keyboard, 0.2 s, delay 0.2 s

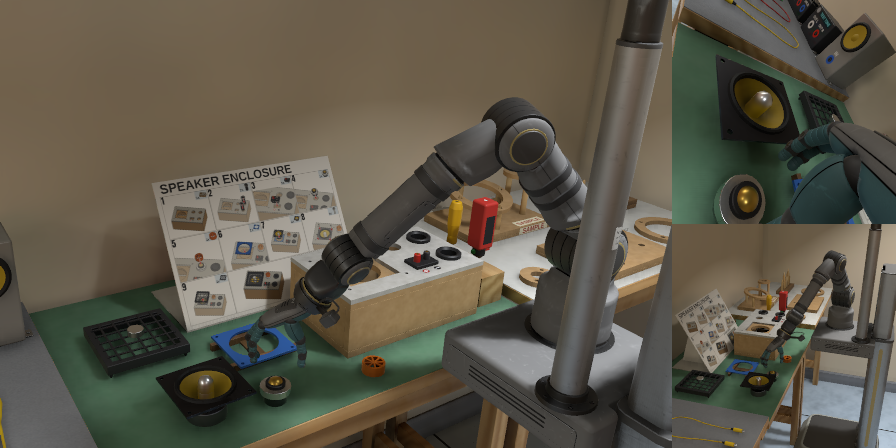R -67 644 968, 1 100 0, -98 1 19, 66, tips 13 0 104, 20 79 105, 6 78 105. Base. Camera 729, 2 38 92, 100 -5 0

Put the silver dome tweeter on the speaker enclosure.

> s1
